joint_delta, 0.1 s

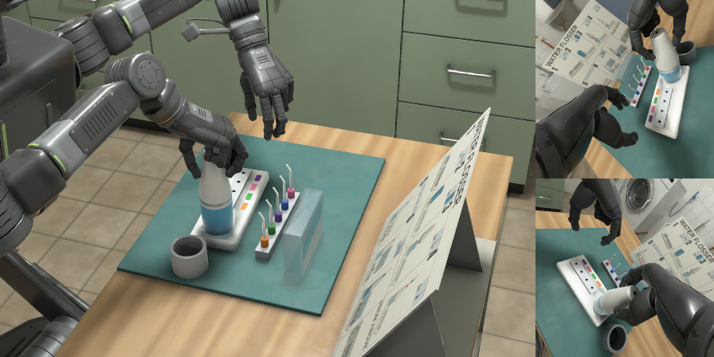R joints 116 24 -82 107 -99 74 -130, 469 36 150, -1 1 -100, 80 60 0, 37, tips 15 20 124, 24 72 125, 6 72 125, -10 43 56, -22 41 51. L joints 125 63 -94 117 95 -67 24, 471 207 140, 0 0 -100, -84 55 0, 55, tips 15 -12 125, 24 -81 126, 6 -82 126, -10 -40 66, -21 -39 59. Torso joints 180. Base. Camera 1083 -901 954, -39 70 -60, 89 45 -4

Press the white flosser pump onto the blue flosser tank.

R501501501500502501499501t500500500i500501500m500502500r500500500l501499501 L500500500500500500500480t500490500i500512500m500512500l500500500 B500500500
